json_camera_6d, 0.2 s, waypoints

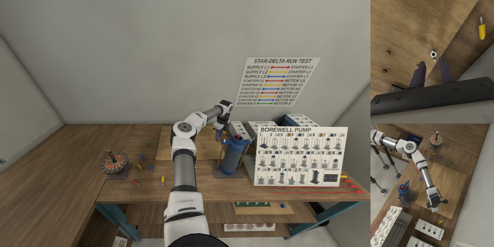R 225 85 828, 0 80 59, 73 -41 55, 30. Base. Camera 624, 0 -80 -59
{"arm": {"position": [0.225, 0.085, 0.828], "rotation": [-0.687, -0.433, 0.583, 0.727, -0.406, 0.554], "gripper": 0.030}, "base": [0.000, 0.000, 0.000]}

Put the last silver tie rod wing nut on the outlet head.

{"arm": {"position": [0.224, 0.090, 0.841], "rotation": [-0.691, -0.434, 0.578, 0.723, -0.412, 0.554], "gripper": 0.030}, "base": [0.000, 0.000, 0.000]}
